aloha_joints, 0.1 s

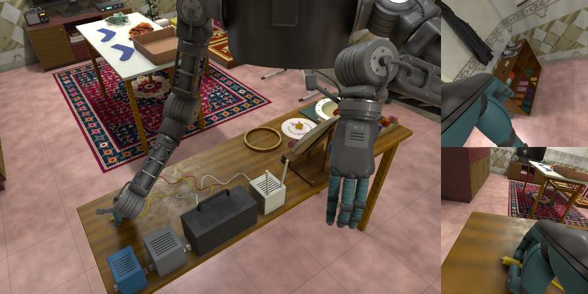R joints 5 12 7 62 -27 -88 153, 356 -521 -5, 18 -31 -93, -87 -50 0, 0, tips 18 35 105, 19 56 107, 7 44 71, -10 40 63. L joints 58 43 -52 124 43 -98 60, 507 144 464, 0 0 -100, -100 0 0, 96, tips 15 12 123, 21 -106 124, 4 -106 125, -13 -107 122. Torso joints 508. Base. Camera 917 71 891, -73 -24 -64, -26 96 -6
[1.010, 0.756, -0.911, 2.159, 0.749, -1.708, 1.050, 1.00, 0.015, 0.012, 0.123, 0.021, -0.106, 0.124, 0.004, -0.106, 0.125, -0.013, -0.107, 0.122, 0.082, 0.207, 0.128, 1.084, -0.463, -1.531, 2.666, 0.00, 0.018, 0.035, 0.105, 0.019, 0.056, 0.107, 0.007, 0.044, 0.071, -0.010, 0.040, 0.063, 0.508, 0.000, 0.000, 0.000]

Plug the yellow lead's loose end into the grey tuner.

[1.010, 0.756, -0.911, 2.159, 0.750, -1.709, 1.050, 1.00, 0.015, 0.012, 0.123, 0.021, -0.106, 0.124, 0.004, -0.106, 0.125, -0.013, -0.107, 0.122, 0.081, 0.207, 0.128, 1.084, -0.464, -1.530, 2.666, 0.00, 0.018, 0.042, 0.102, 0.020, 0.049, 0.104, 0.007, 0.044, 0.068, -0.010, 0.040, 0.060, 0.508, 0.000, 0.000, 0.000]
